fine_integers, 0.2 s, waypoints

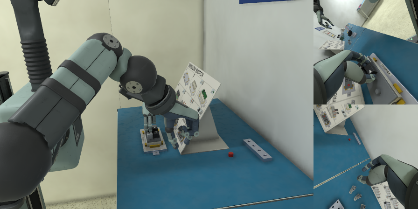R 399 -262 233, 1 0 -100, 94 33 1, 8, tips 12 25 105, 13 54 105, 5 36 62, -8 34 55. L 368 186 61, -1 -10 -99, 5 99 -10, 32, tips 13 -15 105, 20 -60 105, 6 -58 104, -8 -36 46. Base. Camera 279 -763 517, 13 93 -35, 99 -16 -6
39913,-26199,23264,18080,25603,132,803,1241,2450,10489,1299,5388,10535,511,3638,6187,-821,3378,5508,36798,18582,6110,-823,-31315,1568,3158,1253,-1483,10451,1995,-5975,10490,584,-5825,10416,-828,-3649,4641,0,0,0

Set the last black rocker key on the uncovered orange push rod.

39905,-26211,23263,18082,25607,143,781,1256,2458,10490,1290,5365,10532,506,3646,6206,-823,3374,5493,36802,18569,6116,-826,-31315,1559,3352,1253,-1538,10401,2001,-6067,10495,590,-6154,10487,-826,-3653,4633,-1,-1,-3
